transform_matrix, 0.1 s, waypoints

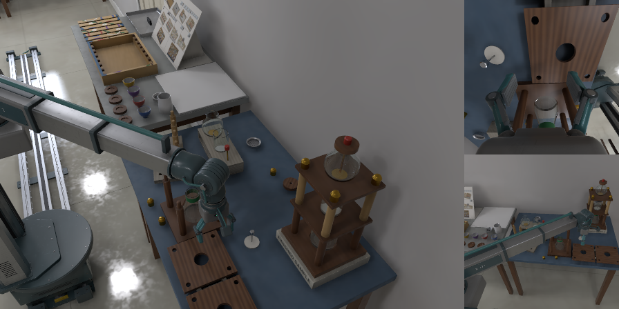R 561 -715 107, 0 0 -100, -100 5 0, 80. Camera 297 -1339 1011, 34 66 -67, 89 -46 -1
matrix: -0.052 -0.999 -0.003 0.561 -0.999 0.052 -0.004 -0.715 0.004 0.003 -1.000 0.107; gripper: 0.080

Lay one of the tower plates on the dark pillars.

matrix: -0.058 -0.998 -0.003 0.556 -0.998 0.058 0.002 -0.728 -0.001 0.004 -1.000 0.057
